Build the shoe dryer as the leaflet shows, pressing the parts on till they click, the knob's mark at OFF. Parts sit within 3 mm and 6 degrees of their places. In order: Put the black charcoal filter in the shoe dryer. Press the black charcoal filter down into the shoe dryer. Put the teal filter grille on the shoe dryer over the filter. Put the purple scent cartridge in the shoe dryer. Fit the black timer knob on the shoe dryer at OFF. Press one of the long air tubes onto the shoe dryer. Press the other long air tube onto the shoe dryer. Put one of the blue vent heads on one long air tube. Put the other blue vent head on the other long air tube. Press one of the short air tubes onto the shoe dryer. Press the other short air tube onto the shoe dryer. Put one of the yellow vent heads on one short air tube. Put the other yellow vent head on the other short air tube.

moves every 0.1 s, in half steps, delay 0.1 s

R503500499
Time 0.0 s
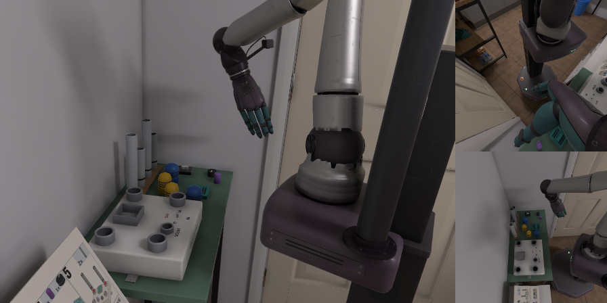C522 R530576510534580550530541414096t515488623i521606624m504606625r487607622l472604602e557482457

R503496499
R503488499e500490500
R500476500e500478500
R500464500e499464502
R500452500e500454500
R503440499e501446496
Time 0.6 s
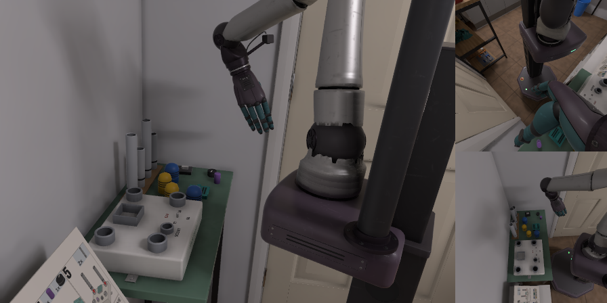C522 R530572510534580549530541414096t515488623i521606624m504606625r487607622l472604602e557479457

R503432499e503442493
R503436499e502442494
R503440499e501444498
R503444499e500444500
R502442501e500444500
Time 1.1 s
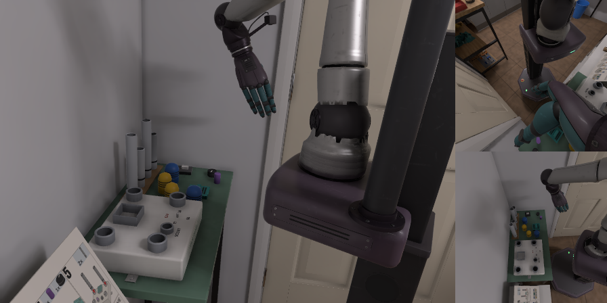C522 R530560510534580549530540414096t515488623i521606624m504606625r487607622l472604602e558468457

R500444500e500444500
R500446500e499446502
R501446498e500446500
R503446499e500446500
R503444499e501444498
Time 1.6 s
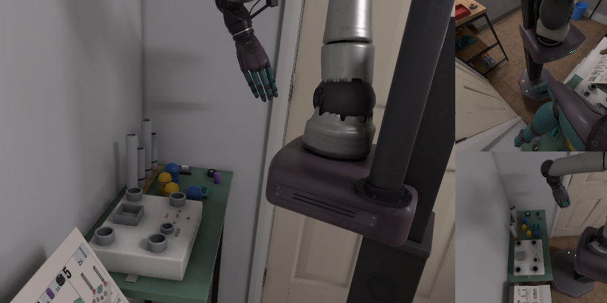C522 R530549510534580549530541414096t515488623i521606624m504606625r487607622l472604602e557457457

R503446499e500444500
R503446499e499444502
R503446499e499444502
R503442499e500444500
R503444499e500444500
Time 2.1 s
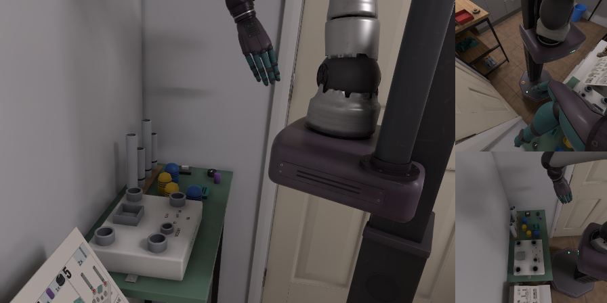C522 R530538510534580549530541414096t515488623i521606624m504606625r487607622l472604602e557446457

R500442500e500444500
R500444500e500444500
R500444500e500444500
R503448499e499444502
R503454499e500446506
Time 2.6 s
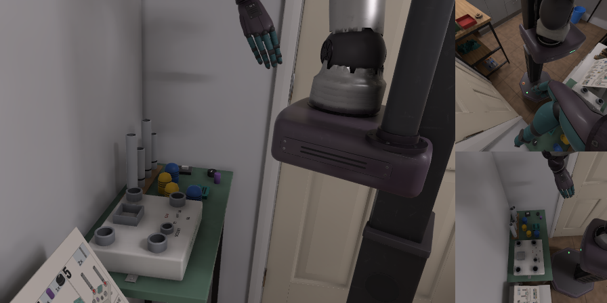C522 R530526510534580549530541414096t515488623i521606624m504606625r487607622l472604602e557435457

R503466499e500456506
R503478499e500472504
hold
hold
hold
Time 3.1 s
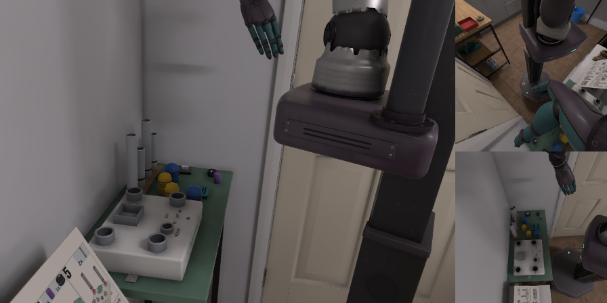C522 R530521510534580549530541414096t515488623i521606624m504606625r487607622l472604602e557427458

hold
B499496505
B497488518
B495478534
B494469549
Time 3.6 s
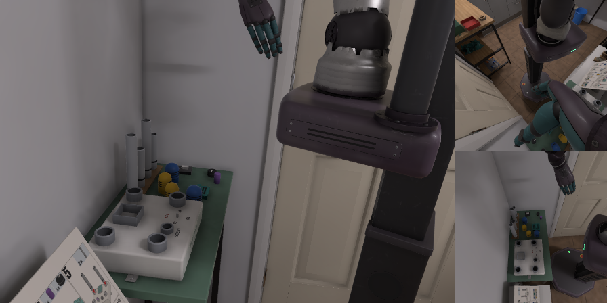C522 R529521510533580551533541415096t515488623i521606624m504606625r487607622l472604602e558427459

B493461559
B492456566
B492455569
B492456568
B493460562
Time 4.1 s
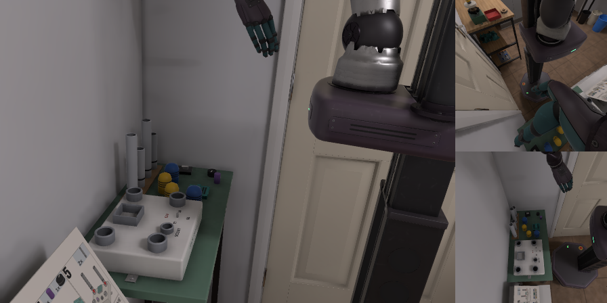C522 R524521516520580557552541425096t515488623i521606624m504606625r487607622l472604602e564427471

B494466552
B495475539
B496485524
hold
hold
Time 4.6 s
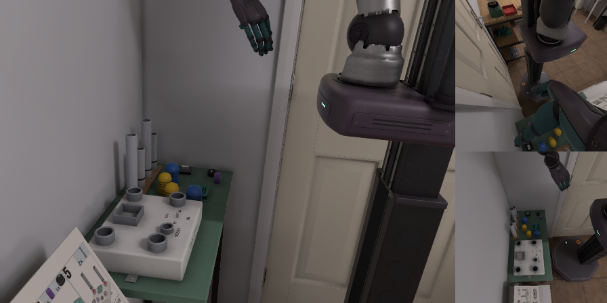C522 R520521519511580559563540434096t515488623i521606624m504606625r487607622l472604602e566427481

hold
hold
hold
hold
hold
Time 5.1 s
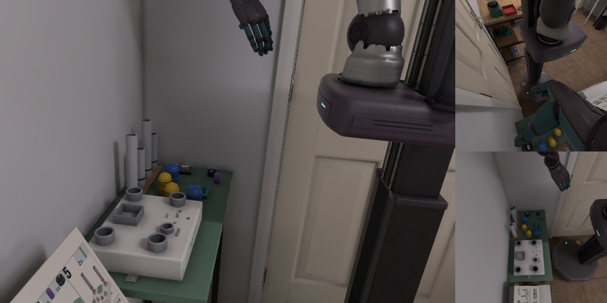C522 R520521518511580559563541434096t515488623i521606624m504606625r487607622l472604602e566427481

hold
hold
R502500501502502501500
R503504503504506501500
R504508506509510505500
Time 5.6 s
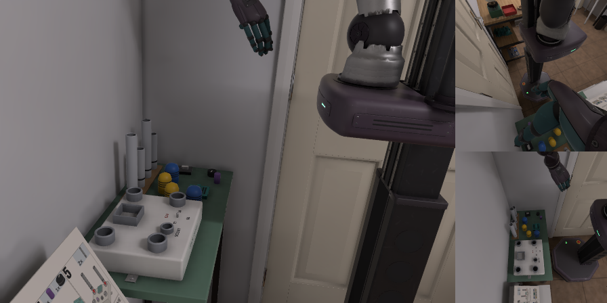C522 R520521518511580559562541433096t515488623i521606624m504606625r487607622l472604602e566427481

R505514510512516509500
R506518513517522511500
R507524515520530514500
R506528517523536517500
R508532520528542521500
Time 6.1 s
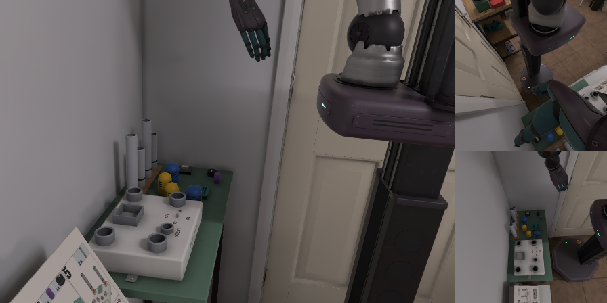C522 R521524521515574565550552430096t515488623i521606624m504606625r487607622l472604602e566427481

R509536522530546524500
R511542521533552527500
R511544523533558532500
R511548521532562535500
R510550519532566540500
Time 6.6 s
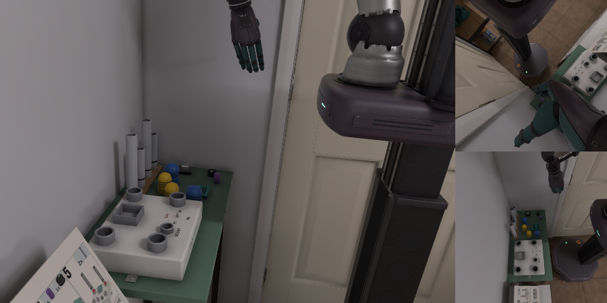C522 R523532526528563573514572432096t515488623i521606624m504606625r487607622l472604602e565427481

R509552516531570543500
R510552514527574547500
R507552511524576550500
R505552508521578553500
R501552503518580556500
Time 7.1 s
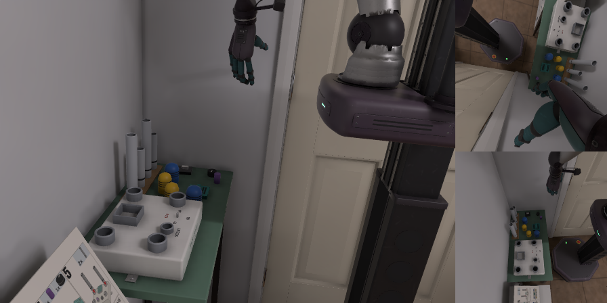C522 R525543529544560566460580455096t515488623i521606624m504606625r487607622l472604602e565427480

R501550498513580558500
R496548494507580560500
R493544491501580560500e499500497
R490540488496578563500
R487534484491576563500e501500498
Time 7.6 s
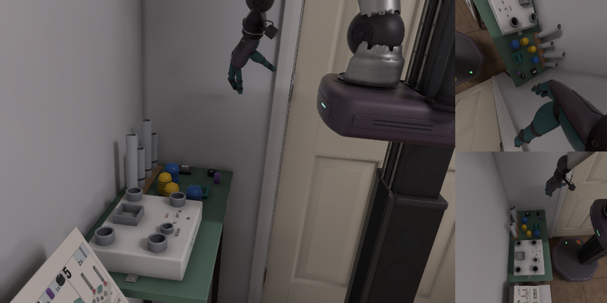C522 R524553528549576543417556495096t515488623i521606624m504606625r487607622l472604602e564427479

R486526480488574562500e499498497
R483520477484572560500e499498497
R483514477480568559500
R482508474476564557500
R482502474473560554500e499500497
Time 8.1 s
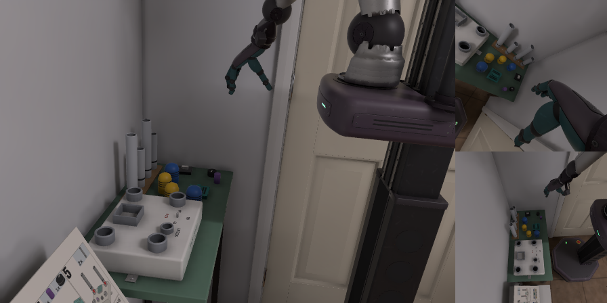C522 R520559522527595514409520537096t515488623i521606624m504606625r487607622l472604602e563426479

R484498475472556552500e499500497
R484494475472550547500e498500499
R486490475471544543500e498500499
R487488478473540539500e498500499
R490488481474534535500e498500499
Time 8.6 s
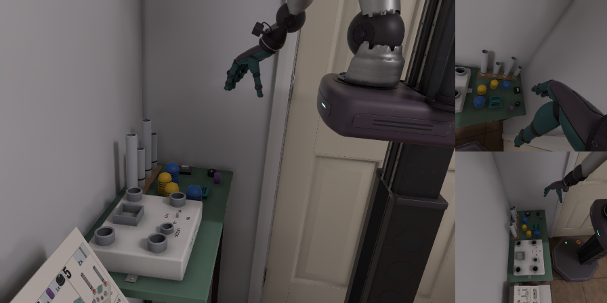C522 R515558516495599491425502566096t515488623i521606624m504606625r487607622l472604602e563426478

R491488484478530530500e498500499
R492488486480524525500e498500499
R495490490484518520500e498500499
R497492490488514515500
hold
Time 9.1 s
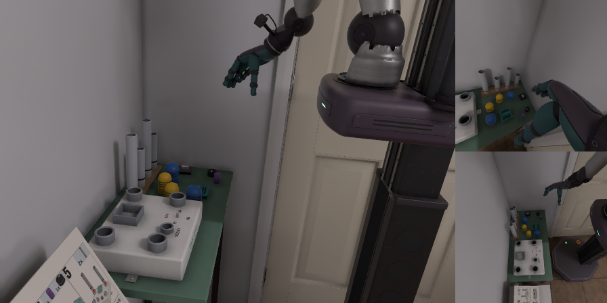C522 R512556513474594479438500578096t515488623i521606624m504606625r487607622l472604602e563426478

R499496497496504505500
R500498500
hold
hold
hold
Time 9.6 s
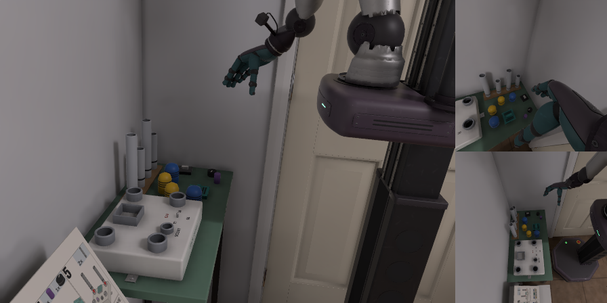C522 R512555512470593478440500580096t515488623i521606624m504606625r487607622l472604602e563426478

hold
Ri501500500r500489501l500498501
Ri502500500m501500500r500458494l502476507
Rm502500500r502436467l506446496
Ri502500500m502500500r503447447l507438468
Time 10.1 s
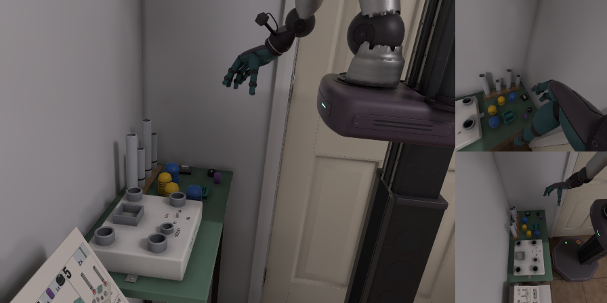C522 R512555512470593478440500580096t515488623i522605624m504606625r487579621l473591608e563426478

Rr502475453l504461454
Rl502487464
hold
Rt500501500i500499500m500499500r500500497l501500494
R495514509500504500500t500512501i500485501m500488500
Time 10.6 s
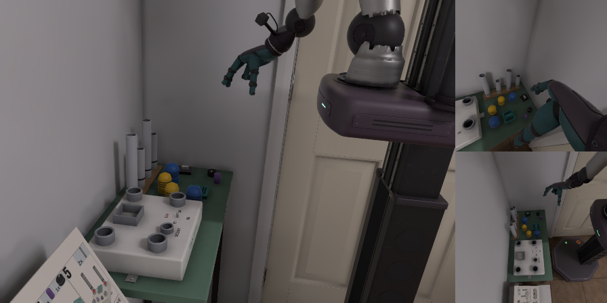C522 R512555512470593478440500580096t515488623i524605624m506606625r490540568l479539563e563426478

R482536521501510498500i500485501
R467564537501518498500t500515501i500487500m500488500
R453586551501526496500t500513500i500489500m500488500
R446602559501530496500t500514500i500488500m500488500
R443610562501532496500t500513500i500488500m500488500
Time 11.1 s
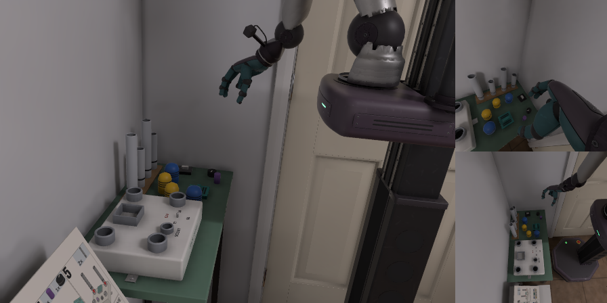C522 R506565518469593481448501586066t515506624i524586625m506589625r490540566l479539560e551432485

R442612564503534497500t500512500i500488500m500488500
R442612564503534497500t500510500i500488500m500488500
R440612563503534497500t500509500i500489500m500488500
R440612563503534497500t500509500i500495500m500489500
R440612563503534497500t500504500i500496500m500495500e398622492
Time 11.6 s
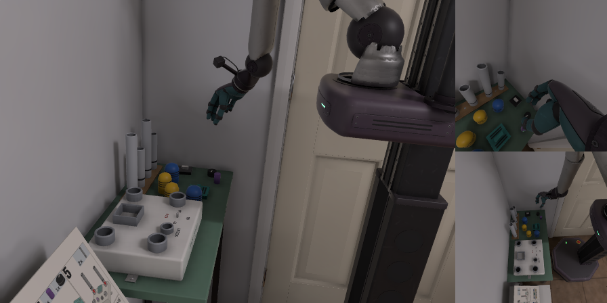C522 R494588531468594488469501595031t515523624i524567625m506570626r490540566l479539560e524452493

R439612565503534497500t500503500m500496500e406626484
R440610563501532496500t500503499i500497499m500498499l500500499e415628477
R441608561501532498500t501513496i499493498m500492497r500501498l500500498
R447596555501530498500t500505499i500497499m500497499r500501500l500500499
R455580545503524499500t501511497i499495499m500495498r500501498l500501498
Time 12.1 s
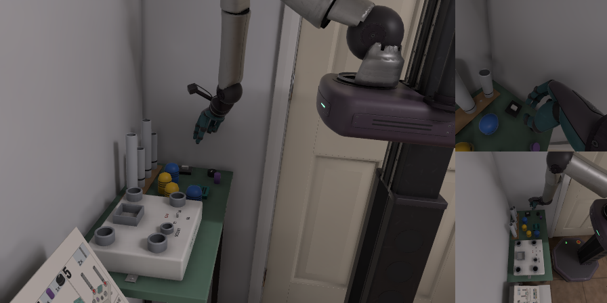C522 R481611544469595496491501600013t515533623i523561624m506562624r490540565l479539559e506477491

R467554530503516499500t500494502i500503501m500503502r500500501l500500501
Ri500504501m500504501
Rm500504502
Rt499497501
hold
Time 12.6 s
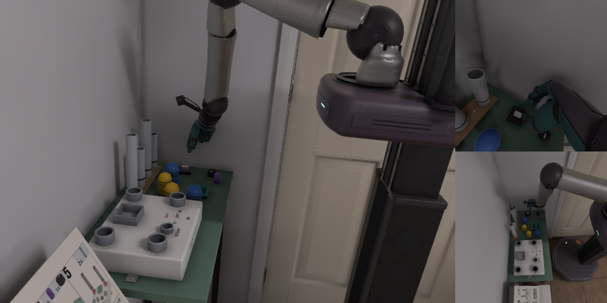C522 R476620549469595500500500600020t516529624i523564625m506565625r490540566l478539560e499491487

hold
hold
hold
hold
R504498500
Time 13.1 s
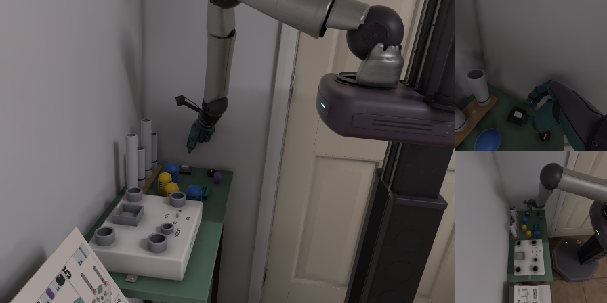C522 R476620549469595500500500600020t515529624i523564625m506565625r490540566l478539560e499491486

hold
hold
hold
R500502500
R496524500
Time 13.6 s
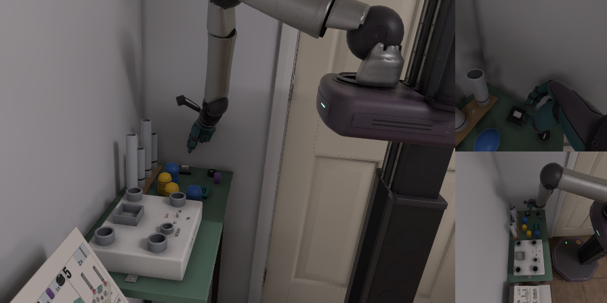C522 R476620549469595500500500600020t515529624i523564625m506565625r490540566l478539560e499491486

R489552502499502502500
R486572503
R484578503
R487572501
R490558498
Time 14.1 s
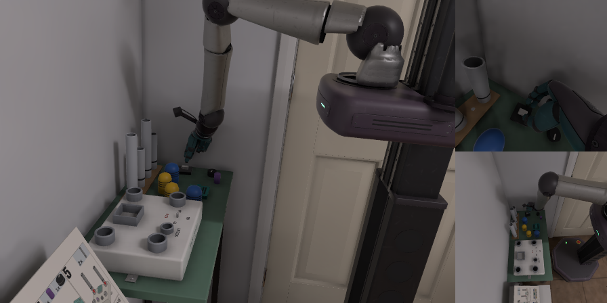C522 R474631550469595500501500600020t515529624i523564625m506565625r490540566l478539560e498501487

R496538499
hold
R500506500
hold
hold
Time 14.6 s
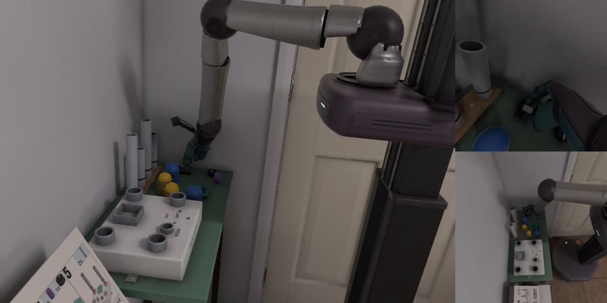C522 R473637550469595500501500600020t515529624i523564625m506564625r490540566l478539560e497509486

hold
Rm501501500
hold
R502500501
R501500503501498498500t500505500i500496500m500496500
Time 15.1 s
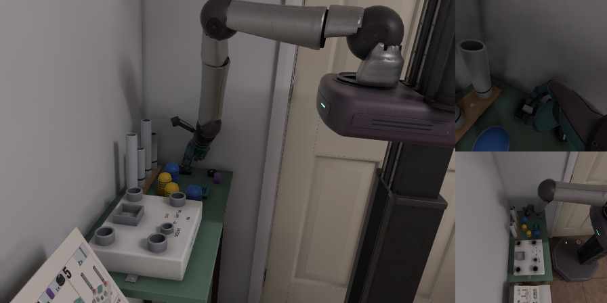C522 R473637550469595500501500600020t515529624i523564625m507565625r490540566l478539560e497509486

hold
Rt500505500i500496500m499495500
R500500500500500500500t500505500i500496500m500495500
Rt501500500i500496500
Rt500499500i500496500m500501500
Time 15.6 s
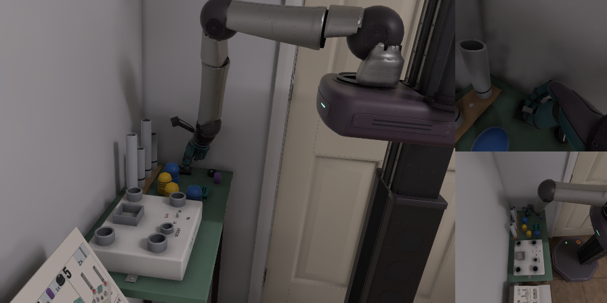C522 R473637550470595500500500600011t515533625i524560625m507560625r490540566l478539560e497510486

Rt500505498i500499499m499499499
Rt501512497i500498499m499497499r500500498l501500498
Rt501517495i499496498m500494498r500500497
Ri499495498m500494498l501501497
R502496501i499494498m500493497r500500497l501501497
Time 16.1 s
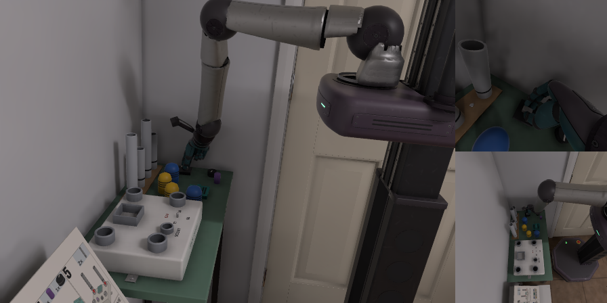C522 R472637550470595500501500600009t515535624i524559625m506559625r490540564l479539558e497510485

R503474499500498500500r500500497
R501446496500494500500l500500498
R498412489499484502500r500500497l500500498
R496392477499472502500
R492390459499460502500i499497499m499492496r500501497l500501498
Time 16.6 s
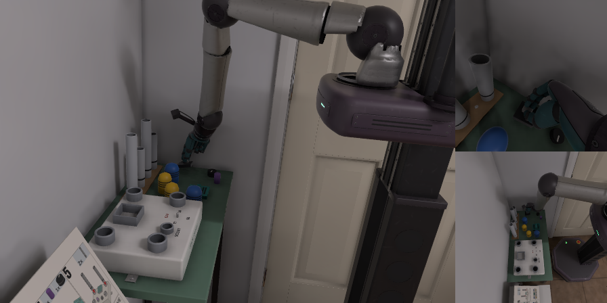C522 R472629549469595499496500600006t516537624i524556624m507560625r490540560l479540554e498502487

R485400437500452500500
R478428411500448500500
R471454389500446500500t499512496r500501498l500501498
R468476373498446499500
R466488363497446501500e498476471
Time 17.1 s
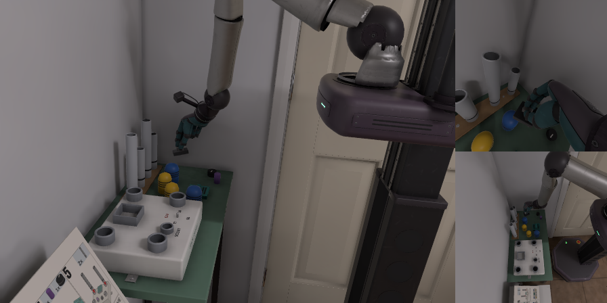C522 R468613534472595489463500593006t516537624i523557624m506560625r490541557l478541552e504481491

R465492359497448501500r499501499e492484463
R467496360500448500500
R465494359500448500500
R467494360500448500500
R465494359497448501500t498512496m500491496r500501500
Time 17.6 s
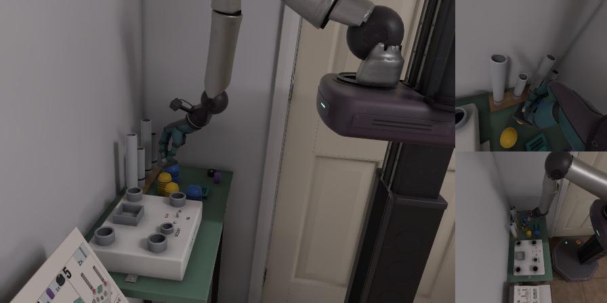C522 R462611505478595480432500574006t516537624i523557624m506560625r489542556l478542551e503477484

R465496359497448501500
R465494359498446499500
R464494361500448500500
R465494359500448500500
R465494359500448500500
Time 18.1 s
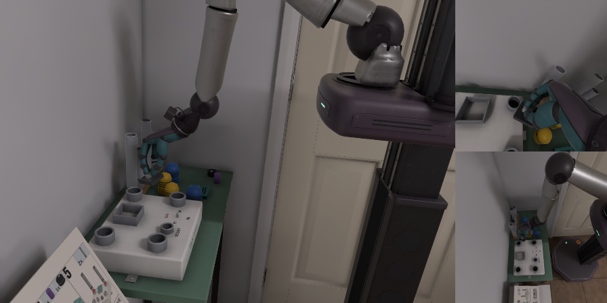C522 R455611476487595473411500545006t516537624i523556624m506560625r490543556l478542551e502476476

R466494361497448501500
R468498369497450501500e492510471
R476514399500462500500t497512496i500498499e488524476
R485528432500474500500e484534479
R494528466e488532493
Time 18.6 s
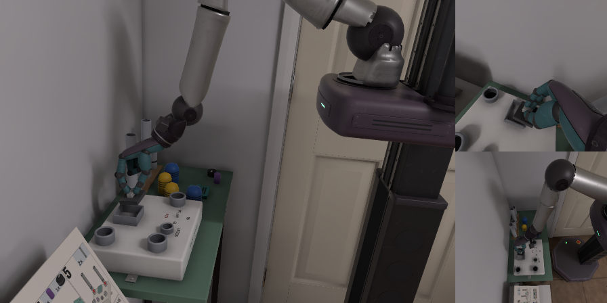C522 R449611451496595470401500513006t515537624i523556624m506560625r490543556l478542551e500477469

hold
hold
hold
hold
R501502503495496502500
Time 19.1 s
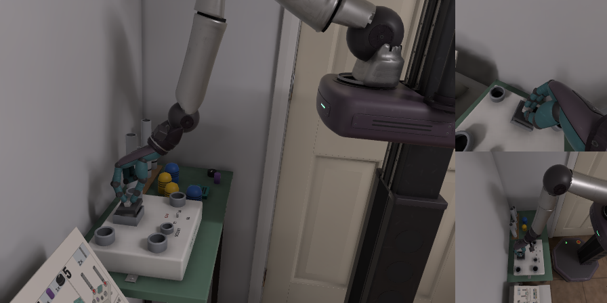C522 R448614448497595469400500509006t515536624i523556624m506560625r490543556l478542551e499481468

R500506504492492504500
R500508504
R500510504
R501514503
R502518501500498500500
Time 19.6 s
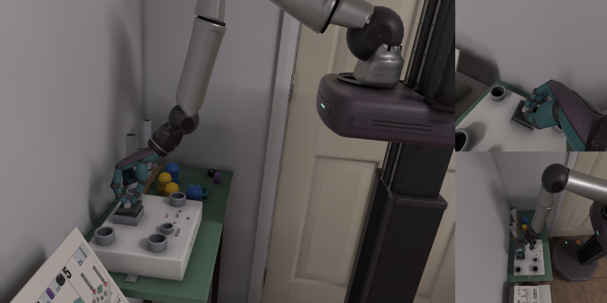C522 R448616448497594466400499506006t515536624i523556624m506560625r490543556l478542551e498483473

hold
R504510501
R504504500
Rt498510496m499489494
hold
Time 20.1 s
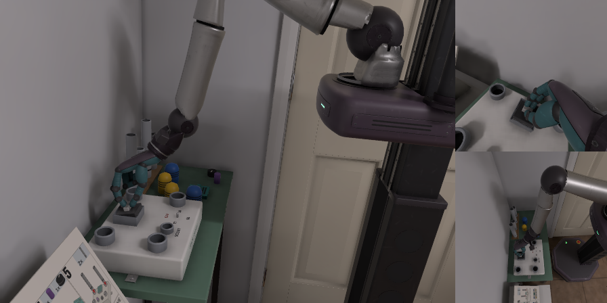C522 R448618448498594466400499506006t515538624i524557624m507561626r490543556l478542551e498485474

hold
R504506500
R504512500
R504516500
R504520500
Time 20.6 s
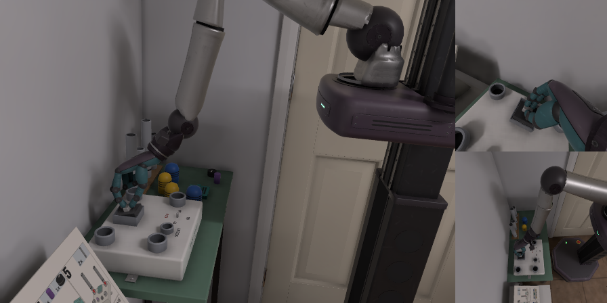C522 R448619448497594466400499506006t515538623i524558624m506561626r490543556l478542551e498486474

R505520498t497507498m500487494
R505520498
R506516500500500500500
hold
Rt501511497i499495499m499491497
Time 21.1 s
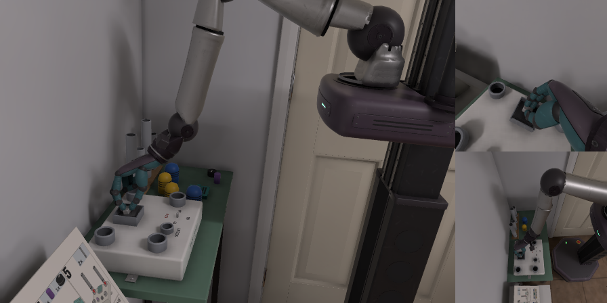C522 R448620448497594466400499505006t515538623i524558624m507561625r490543556l478542551e497488474

R505516498
hold
R505516498
R505510498
R505500498
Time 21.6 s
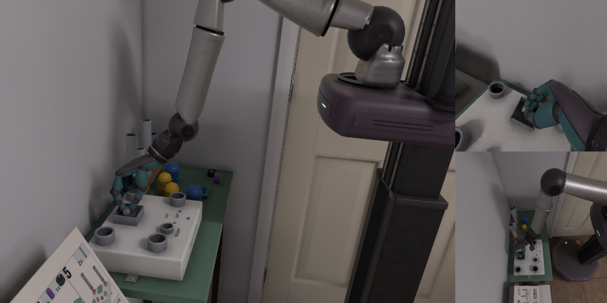C522 R448620449497594466400498505005t516538623i524557625m506561626r490543556l478542551e497488474

R505490498
R505480498
R505470498
R505462498
R506468500t500505498
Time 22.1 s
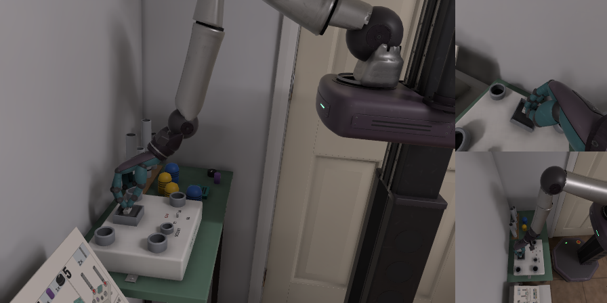C522 R448618448497594466400499505000t516545622i523554624m506557625r490543556l478542551e498486474

Rt501505498i499497499m500497499
Rt501506498m500497499
R499496502t500497503i501499501m500499502r500497510l501497509
Rm500499502
Rt500498502i501498501m500498501
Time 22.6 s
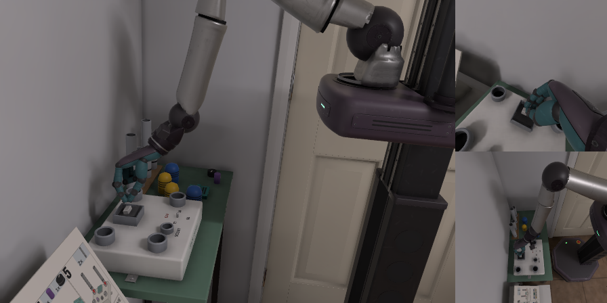C522 R448615448497594466400499505000t515544623i524555625m506554625r490541561l479539555e499482474

Ri500497500m500499500
Rt500506498i499498499m500497499r500501500l500501499
Rt501511496i498495498m500495498r500500497l501500497
Rt501515494i498494497m500493496l501500497
Rt500505498i499497499m500496498r500500498l501500498
